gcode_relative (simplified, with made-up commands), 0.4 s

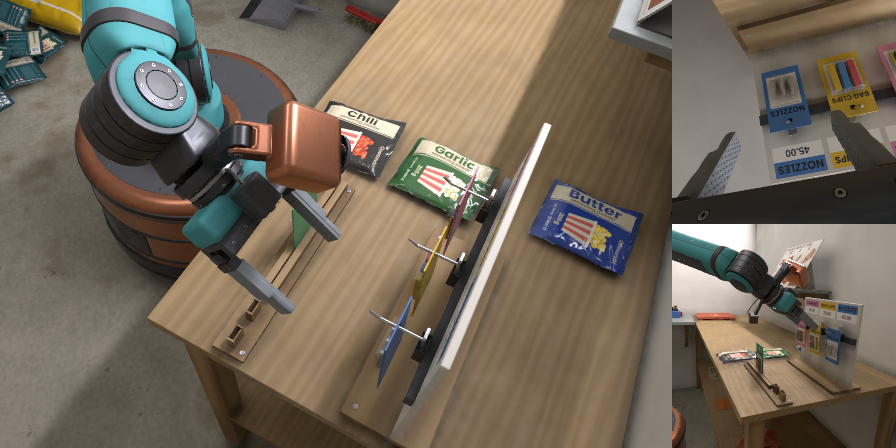R 791 178 225, 49 64 -59, -79 61 0, 90. Camera 1066 125 730, -53 15 -83, 17 98 7

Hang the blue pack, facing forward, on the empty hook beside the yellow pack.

M2
